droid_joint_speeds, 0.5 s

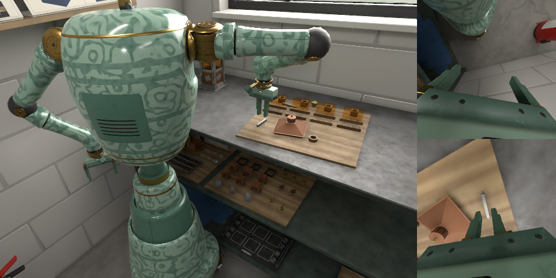R joints 100 91 -128 124 92 -76 92, 280 -422 923, -1 -1 -100, 54 84 -1, 22. L joints -10 52 -55 96 33 -55 104, 131 324 646, 1 1 -100, -56 83 0, 110. Torso joints 402. Base. Camera -817 -393 1497, 82 16 -54, 16 -99 -6

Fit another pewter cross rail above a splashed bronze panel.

[-0.01, 0.00, -0.01, 0.00, -0.03, 0.04, 0.01, 0.80, 0.00, 0.00, 0.00, 0.00, 0.00, 0.00, 0.00, 0.00, 0.000, 0.000, 0.000, 0.000]
